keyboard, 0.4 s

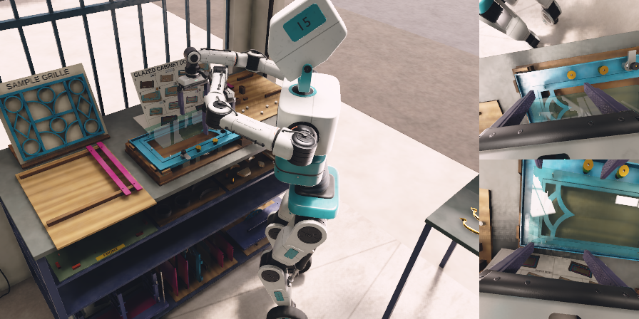R -169 1005 1677, 3 100 -2, -78 1 -63, 127. L -51 1009 1530, -1 100 2, -78 1 -63, 127. Base. Camera 1123, 3 61 79, 100 -4 0

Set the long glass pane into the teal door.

R> a5 f21 s7 k1 q1 l1 x1 L> a4 f17 s6 k1 q1 l1 x1
